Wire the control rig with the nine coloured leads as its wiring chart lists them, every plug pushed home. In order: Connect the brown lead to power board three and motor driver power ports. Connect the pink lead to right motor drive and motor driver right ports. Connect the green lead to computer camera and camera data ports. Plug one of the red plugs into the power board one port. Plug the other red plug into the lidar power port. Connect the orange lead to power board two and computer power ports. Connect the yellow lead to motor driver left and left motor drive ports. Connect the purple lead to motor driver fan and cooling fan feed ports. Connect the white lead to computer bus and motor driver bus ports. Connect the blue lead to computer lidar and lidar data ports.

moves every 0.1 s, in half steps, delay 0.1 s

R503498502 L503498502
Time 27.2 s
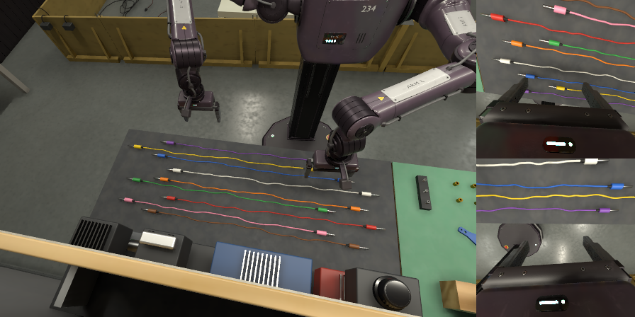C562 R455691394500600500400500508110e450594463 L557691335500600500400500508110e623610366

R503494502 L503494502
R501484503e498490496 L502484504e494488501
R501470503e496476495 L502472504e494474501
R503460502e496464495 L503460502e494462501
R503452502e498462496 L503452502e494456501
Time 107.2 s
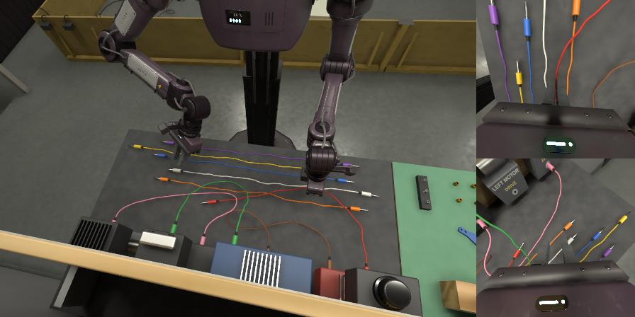C562 R437689350456582463436500577024e394635430 L550707331508600498479500402003e571659419

hold
hold
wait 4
L517498490500506500500
L534496472500510500500
L550492456500514500500
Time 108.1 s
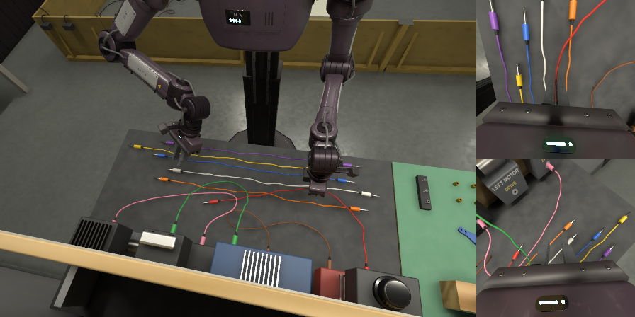C562 R437689350456582463436500577024e394635430 L554707328508600498475500403003e570659417

L562490446500520500500
L570490444500522500500
L572492448498524499500
L576494453497526501500
L578496457497528501500
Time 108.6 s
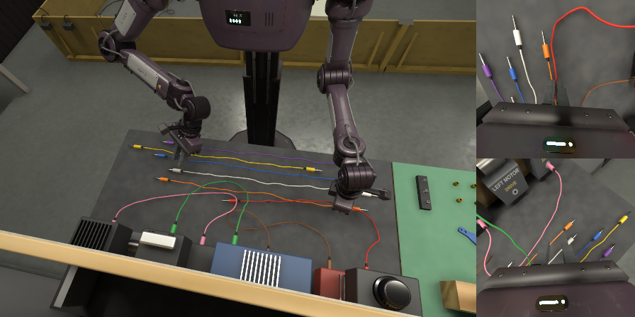C562 R437689350456582463436500577024e394634430 L573705313507600496455500411003e567659406

L577498459500528500500
L580498458501530498500
L580498458498530499500
L578500461498530499500
L578502464498530499500
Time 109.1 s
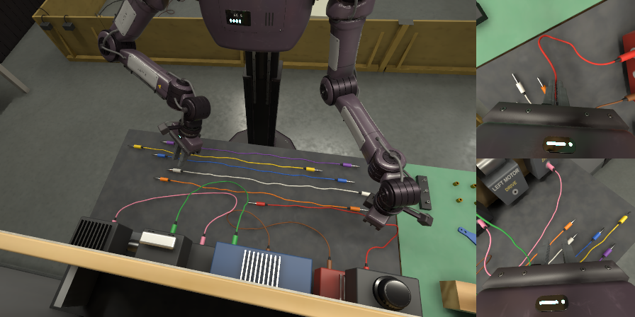C562 R437689350456582463436500577024e394634430 L594705302506600494432500427003e569656393

L580504465500530500500
L580508468500530500500
L578510471498532499500
L575512472498532499500
L574514473498530499500e559456453
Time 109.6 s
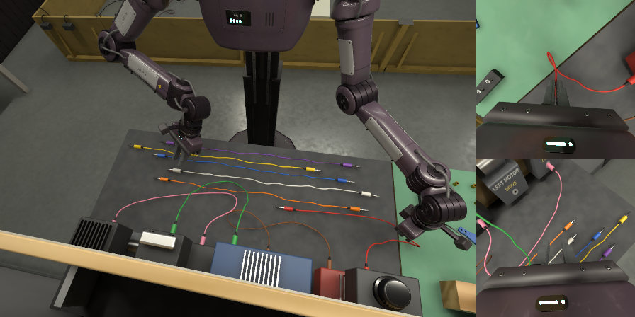C562 R437689350456582463436500577024e394634430 L616708293504600493413500451003e580649380

L574520473500530500500e566446451
L572528477499530502500
L555534484497522501500
L536538493498514499500
L517532500499508497500
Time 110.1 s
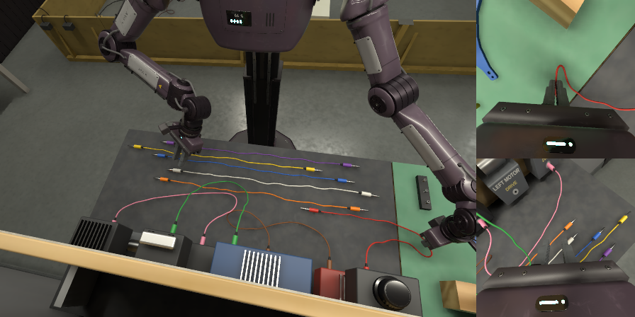C562 R437689350456582463436500577024e394635430 L632716287502600491404499471003e593637370

L508518503499504497521
L502506504
L499500504500500500500
L498498503
hold
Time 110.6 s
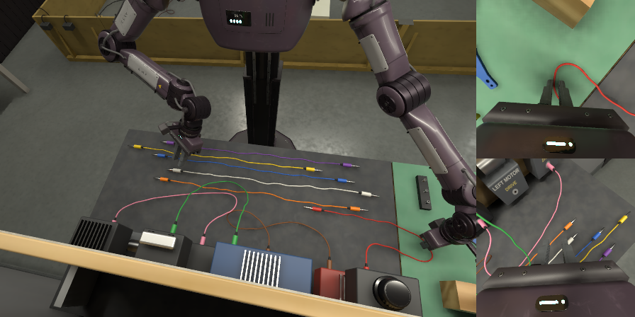C562 R437689350456582463436500577024e394635430 L635720287502600491403500474024e595631366

hold
L497494505
L497478505
L496462502
L498448503
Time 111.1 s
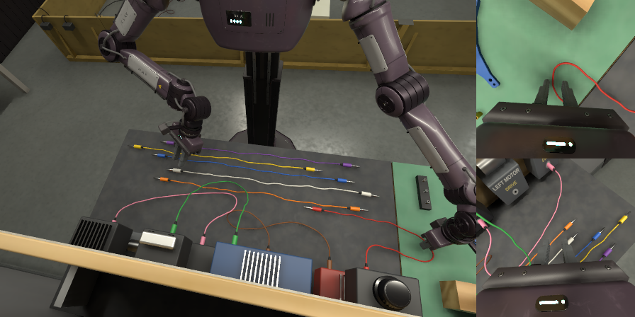C562 R437689350456582463436500577024e394635430 L635716287502600491404500474024e595633368

L499444504
L499462504
hold
hold
hold
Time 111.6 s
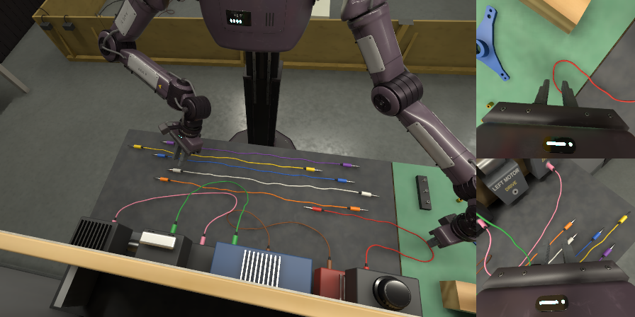C562 R437689350456582463436500577024e394635430 L635709287502600492404500474024e594635370

L498496503
hold
Le506490495
Le515482493
Le520476489
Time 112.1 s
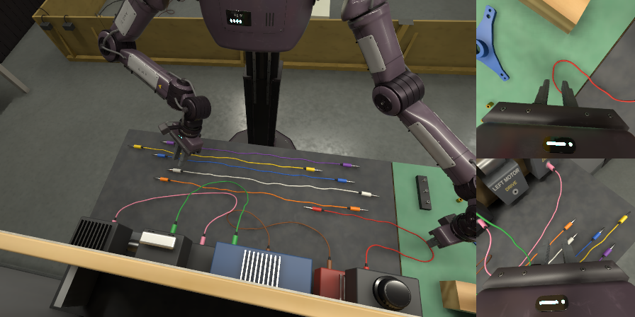C562 R437689350456582463436500577024e394634430 L634709287502600492404500474024e596634369

Le521472488
Le520470485
Le519470484
Le516468484
L498496503e513466482
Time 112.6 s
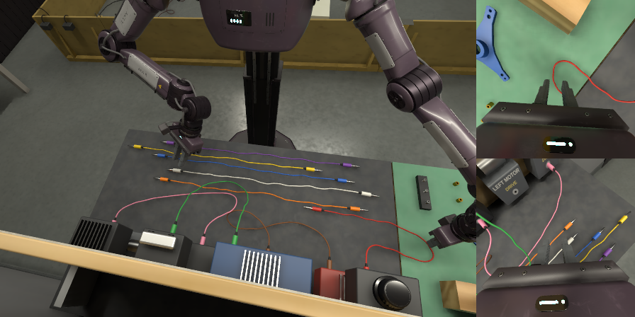C562 R437689350456582463436500577024e394634430 L635709287502600492404500474024e601627367

Le509466480
Le505468479
Le502468480
Le499470477
L494494505498506499500
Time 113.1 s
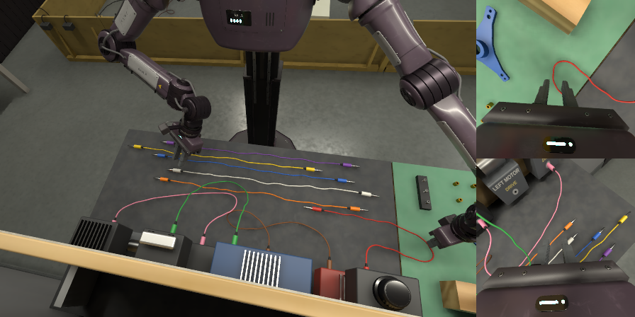C562 R437689350456582463436500577024e394634430 L635709287502600492404500474024e603619362

L484492513496512499500e514512519
L470490523496520499500
L461488529493526500500
L454488531490532500500
L452488535490534500500
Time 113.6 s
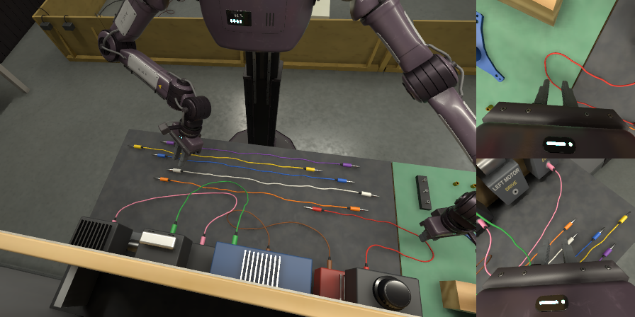C562 R437689350456582463436500577024e394634430 L627707292501599485400500494024e610626375

L450488534492536502500
L448488532492536502500
L450486534492536502500
L450488534491536503500
L453486533491536503500
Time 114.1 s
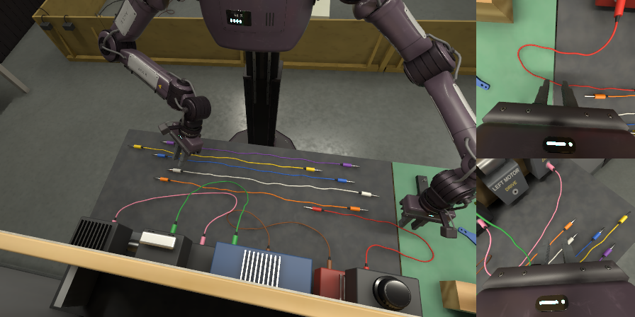C562 R437689350456582463436500577024e394634430 L613704300494597478404500528024e617628390

L452488535492536504500
L450488534492536504500
L448488532491534506500
L450490531491534506500
L450492526491536506500
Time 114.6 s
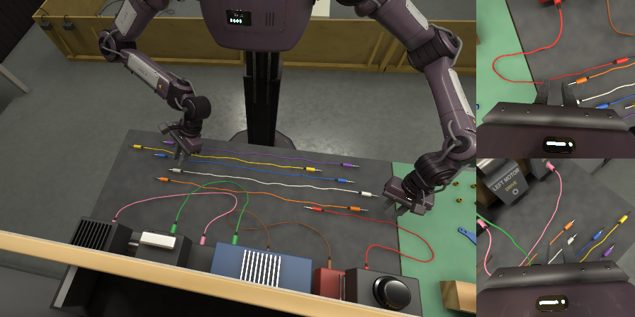C562 R437689350456582463436500577024e394635430 L599701309481595474419500558024e621627400

L448496522494536505500
L444498517495536507500
L442502513494536508500
L442504511494536508500
L442506511494536508500
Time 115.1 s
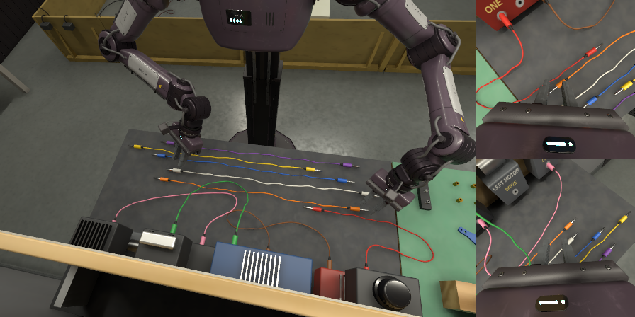C562 R437689350456582463436500577024e394635430 L584702313467592478444500583024e621628400

L443504509494534508500
L443506509496534509500
L441506508496536509500
L441506508496536509500
L443506509499536509500e481504460
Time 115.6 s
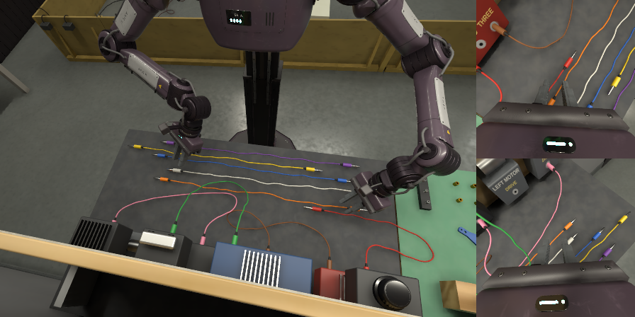C562 R437689350456582463436500577024e394635430 L568704314453588488475500597024e616631394

L445508509499536509500e480498455
L447512510499534509500e480494452
L454520510499532509500e476498454
L467524509500528507500e474502457
L477526508501522506500e475502463
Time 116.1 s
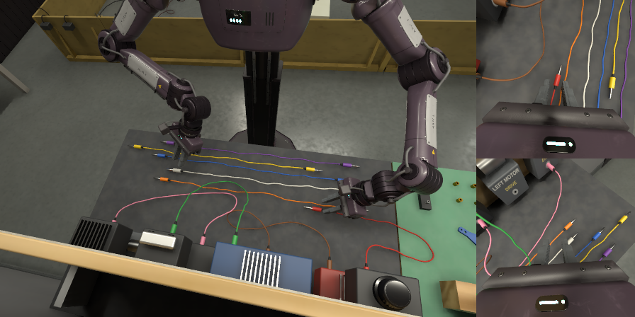C562 R437689350456582463436500577024e394634430 L556709316445583503506500600024e611630382

L485524507501518506500e478498468
L493516507501512503500e484498477
L497508505499506502500e492496487
Le497496491
hold
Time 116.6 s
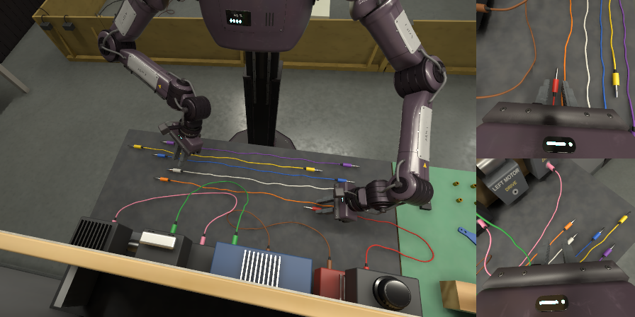C562 R437689350456582463436500577024e394634430 L553713316443582509516500599024e608630377

hold
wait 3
L498498503
hold
hold
L501504503501504498500
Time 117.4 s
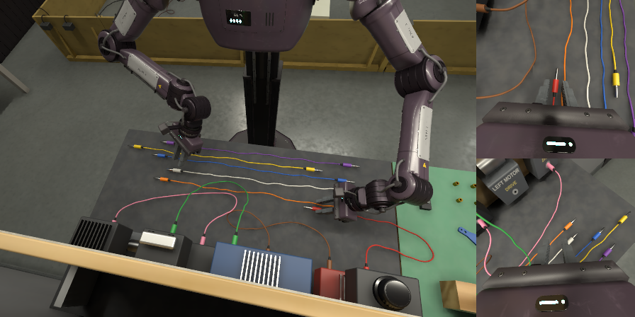C562 R437689350456582463436500577024e394634430 L553713316443582509516500599024e608630377

L502514504501506498500
L501520503e491494482
L501524506500504500500
L502518504
L498510503
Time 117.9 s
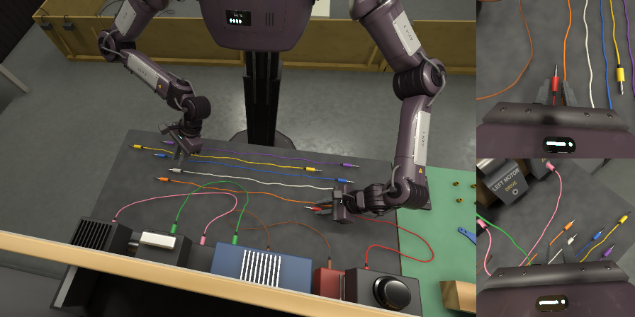C562 R437689350456582463436500577024e394634430 L554718317444582512520499598025e606629374

L499504502
hold
hold
L499504502498500499475
hold
hold
